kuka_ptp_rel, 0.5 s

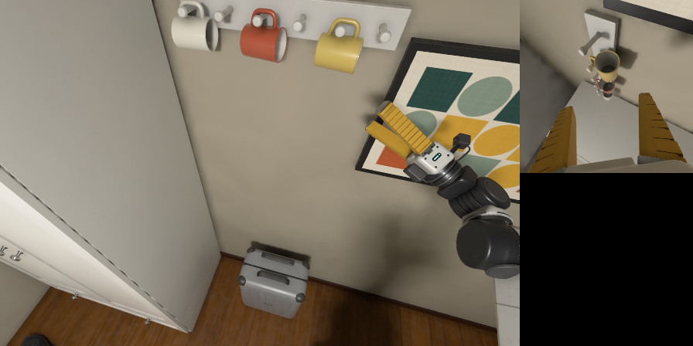R joints 40 -8 68 -72 -58 -44, 552 -166 1635, 93 28 26, 36 -48 -80, 111. Torso joints 73. Camera 271 281 2002, 55 -32 -77, -49 -87 1

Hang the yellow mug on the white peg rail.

END
